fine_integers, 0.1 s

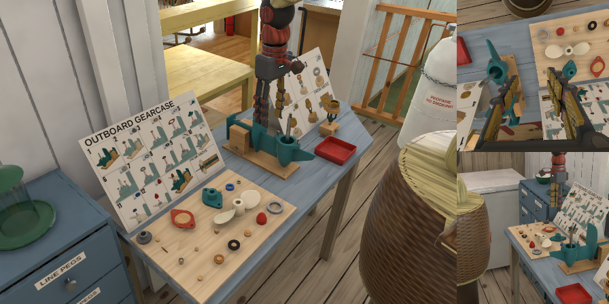R 533 99 294, -1 -1 -100, -12 99 -1, 54. Base. Camera -74 652 764, 67 -45 -60, -56 -83 0
53295,9898,29435,1825,-31279,201,5441,0,0,0

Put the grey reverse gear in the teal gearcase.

53659,14972,26955,2235,-31251,27,3568,-5,1,3
